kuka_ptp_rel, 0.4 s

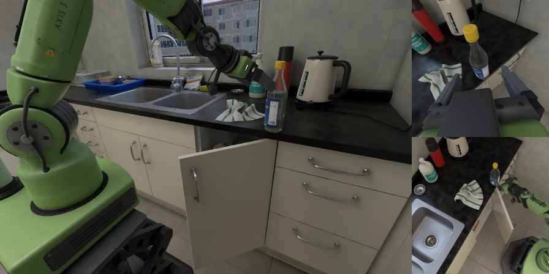R joints 38 23 11 112 6 -11 0, 489 -283 1000, 70 -45 -55, -54 -84 0, 94. Torso joints 122. Camera -108 -445 1122, 76 47 -45, 50 -86 -6

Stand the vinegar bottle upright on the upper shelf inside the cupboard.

PTP_REL {A1 0.03, A2 10.44, A3 1.69, A4 -8.96, A5 1.92, A6 -1.49, A7 -1.48}
